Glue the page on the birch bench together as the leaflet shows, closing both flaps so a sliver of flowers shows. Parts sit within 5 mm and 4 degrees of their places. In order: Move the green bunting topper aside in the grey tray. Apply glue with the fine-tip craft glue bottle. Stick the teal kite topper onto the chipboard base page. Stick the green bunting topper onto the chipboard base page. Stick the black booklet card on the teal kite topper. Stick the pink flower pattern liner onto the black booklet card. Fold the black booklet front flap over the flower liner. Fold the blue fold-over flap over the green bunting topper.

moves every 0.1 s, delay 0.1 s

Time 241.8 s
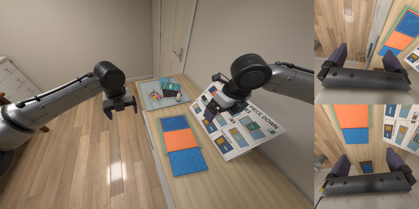C546 R560580315500600500595500531094e634548282 L464589324500600500595500532094e408553265 E482547

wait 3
R500501500e501497500 L500501500e499498500
Re501495500 Le499496500
Re501493500 Le498495501
Re502493500 Le498495501
Re502491500 Le498493501
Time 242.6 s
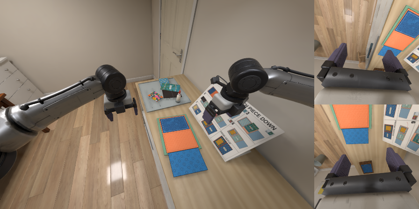C546 R560584315500600500595500531094e634549282 L464592324500600500595500532094e408555265 E482547

Re502490500 Le498492501
Re501488500 Le498492501
Re501487500 Le498491501
Re501487501 Le498491501
Re502486501 Le498490501
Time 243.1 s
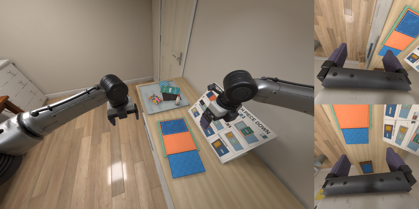C546 R560593315500600500595500531094e635553283 L464601324500600500595500532094e407560266 E482547

Re501485501 Le499489501
Re501486501 Le499490501
Re501485501 Le499490501
Re501484501 Le499489501
Re500484501 Le499488501
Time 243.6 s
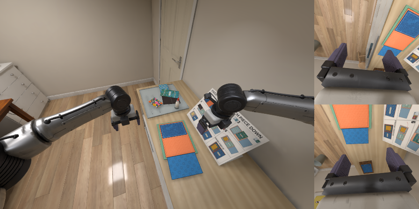C546 R560605315500600500595500531094e635557283 L464613324500600500595500532094e406566266 E482547

Re500486501 Le499490501
Re500487502 Le500492500
Re500485502 Le500491500
Re500484502 Le500489501
Re499485502 Le501489500
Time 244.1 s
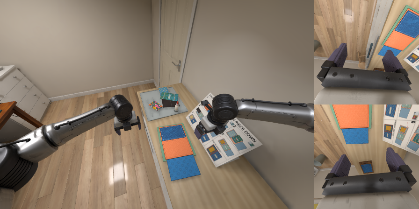C546 R560616315500600500595500531094e635560284 L464624324500600500595500532094e406572266 E482547

Re499487502 L500500500e501491500
R500499500e499489502 Le501493500
Re500490501
Re500493501 Le500496500
hold
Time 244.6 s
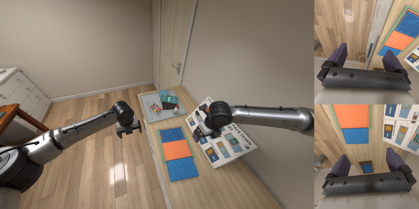C546 R560624315500600500595500531094e634562285 L464632324500600500595500532094e407576266 E482547

Re500497500 L500498500e501497500
Le500498500
hold
hold
R494501500500497500460 L499500500500504499460
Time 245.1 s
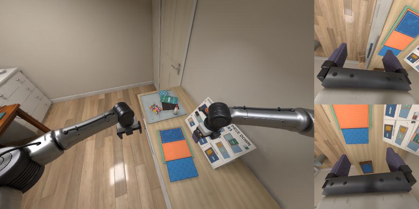C546 R560625315500600500595500531094e634562286 L464634324500600500595500532094e407576266 E482547

R487502501500494500460 L498501500500509498460
R476505503500488500460 L495503499501517496460
R467507504500483500500 L493504499502524494500
R460511504500481500460 L491506499502528492460
R458513504500480500460e459496530 L491508499503529492460
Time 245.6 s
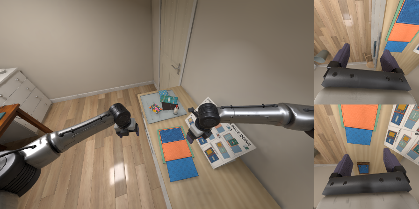C546 R549628316500600500587500549076e627561293 L462635324507600501600493504076e404578265 E482547

R458515504500479500460 L492510499504530492460
R458516505500479500460 L492512498505530492460
R458519505500479501460 L492515499506530492460e490511491
R457521504500479501460 L491517499507530493460
R457523504500480500464 L492518499508529493464
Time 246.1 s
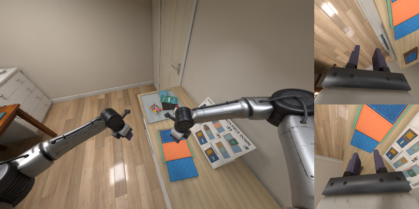C546 R527637319500600500563500578031e605562307 L457642323522598501585482452031e398585259 E482547

R458525504500480500500 L492520498508529493500
R458527504500479500500e455514513 L492521499509529492500
R458529505501479501500e454516510 L492523499510529492500e496513494
R458531505501479501500e454519508 L492526499511528493500e496519490
R458532505500480500500 L491527499512528493500e498522489
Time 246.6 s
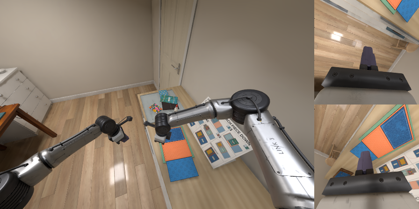C546 R504651321500600500530500595000e581569315 L453652323536593501546484413000e394593255 E482547

R460534504500480500500 L492530497512527493500
R463532504500481500500 L492527499512525493500
R471525503500486500500 L494522499509519495500
R481516502501491501500 L497514500506512497500
R492507502501496501500 L499506501503506499500
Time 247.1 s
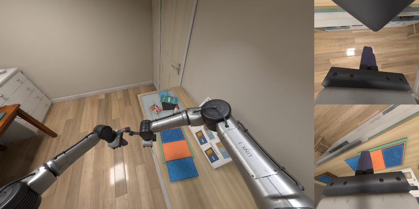C546 R486666323501600499499501600000e559582316 L450666322546589501506498400000e394605250 E482547

L500502500
L500500500500500500500
hold
L500500500
B503500498
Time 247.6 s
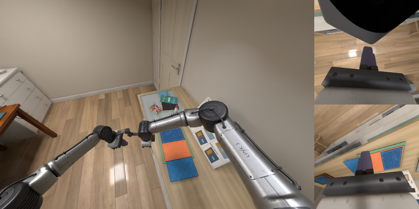C546 R485668323500600500497500600000e557583315 L449667322547588501503500400000e395606250 E482547

B508500494
R500500501 B515500489
B521500485
B527501481
B533501477
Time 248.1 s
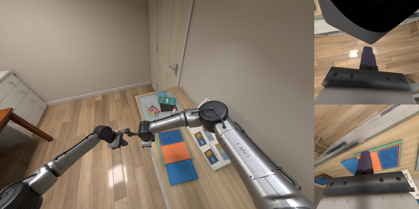C546 R485668323500600500497500600000e556583314 L449667322547588501503500400000e395606248 E482547

B539501473
B544503469
B549504465
B554505462
B559508460
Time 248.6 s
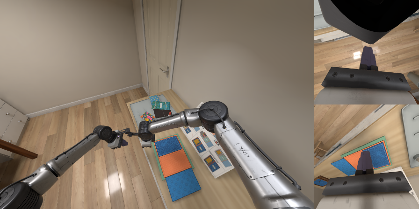C546 R485668323500600500497500600000e556583313 L449667322547588501503500400000e395606246 E482547

B563511457
B566512455
B568515453
B570518451
B572521450
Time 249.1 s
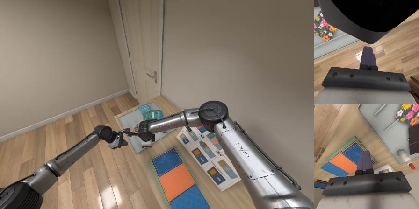C546 R485668323500600500497500600000e557583313 L450667322547588501503500400000e396606244 E482547

B572524450
B572528449
B571530449
B568531450
B566533450
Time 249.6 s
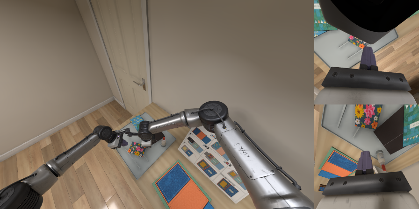C546 R485668323500600500497500600000e558583313 L449667322547588501503500400000e397606245 E482547

B563535452
B559536453
B555536456
B551536458
B546535461
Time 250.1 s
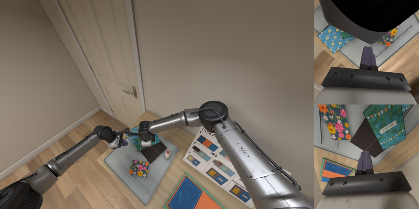C546 R485668323500600500497500600000e558583314 L449667322547588501503500400000e397606246 E482547

B541533463
B536530467
B531528470
B526525474
B522521478
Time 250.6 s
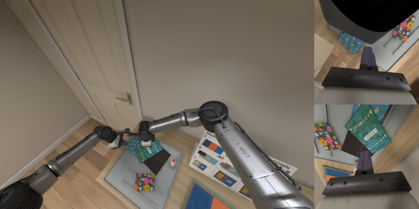C546 R485668323500600500497500600000e557583315 L449667322547588501503500400000e396606248 E482547

B518517483
B513513487
B508509491
B504505495
hold
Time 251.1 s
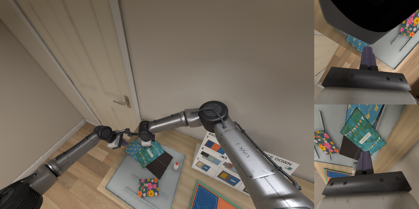C546 R485668323500600500497500600000e557583315 L449667322547588501503500400000e395606249 E482547

hold
hold
hold
hold
E504504
E521523
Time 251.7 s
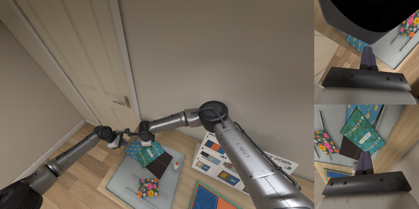C546 R485668323500600500497500600000e557583315 L449667322547588501503500400000e395606250 E482547

E547549
E567571
E569573
E550553
hold
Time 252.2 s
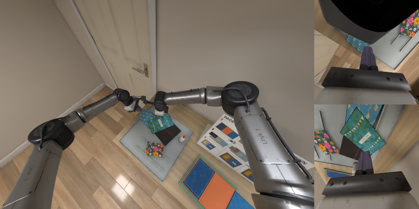C561 R509663328500600500523500597000e576579302 L474663336546588489477500403000e403602280 E496562

hold
hold
hold
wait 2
R500507500 L500507500
R500516500 L500515500
